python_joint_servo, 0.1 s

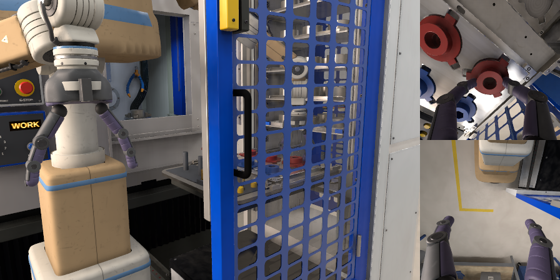R joints 21 -6 -44 94 25 -116 -70, 340 -65 183, 0 0 -100, 0 100 0, 126, tips 0 -74 146, 0 74 147. L joints 0 69 -35 43 -51 8 -86, 136 685 49, 0 0 -100, 76 65 0, 41, tips 0 29 145, 0 -29 146. Torso joints 735. Base. Camera 833 -186 304, -80 58 -17, 59 81 -2
right.servo_j([0.375, -0.107, -0.767, 1.636, 0.440, -2.018, -1.217])
right.gripper.move(0.126)
right.move_thumb(0.000, -0.074, 0.146)
right.move_index(0.000, 0.074, 0.147)
left.servo_j([0.008, 1.203, -0.616, 0.757, -0.883, 0.142, -1.503])
left.gripper.move(0.041)
left.move_thumb(0.000, 0.029, 0.145)
left.move_index(0.000, -0.029, 0.146)
torso.move(0.735)
base.move(0.000, 0.000, 0.000)

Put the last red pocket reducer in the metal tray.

left.servo_j([0.039, 1.181, -0.640, 0.716, -0.880, 0.145, -1.526])
left.gripper.move(0.026)
left.move_thumb(0.000, 0.006, 0.137)
left.move_index(0.000, 0.005, 0.133)
